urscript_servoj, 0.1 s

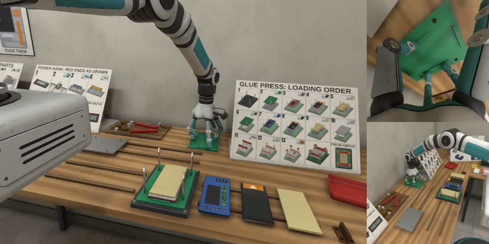R joints 18 73 52 0 55 -108, 731 -218 21, 0 0 -100, 0 100 0, 72, tips 0 -47 146, 113 -37 129, 25 35 146, -25 35 147, -113 -37 129. Torso joints 737. Base. Camera -93 -298 361, 93 19 -32, 22 -98 4
servoj([0.3151, 1.2705, 0.9035, 0.0002, 0.9639, -1.8877])
rq_move(139)
set_thumb([0.000, -0.047, 0.146])
set_index([0.113, -0.037, 0.129])
set_middle([0.025, 0.035, 0.146])
set_ring([-0.025, 0.035, 0.147])
set_little([-0.113, -0.037, 0.129])
set_torso([0.737])
set_base([0.000, 0.000, 0.0000])

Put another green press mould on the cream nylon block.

servoj([0.3156, 1.2728, 0.9019, 0.0012, 0.9643, -1.8887])
rq_move(162)
set_thumb([0.000, -0.035, 0.143])
set_index([0.107, -0.035, 0.134])
set_middle([0.022, 0.030, 0.144])
set_ring([-0.022, 0.030, 0.145])
set_little([-0.107, -0.035, 0.135])
set_base([0.000, 0.000, -0.0002])
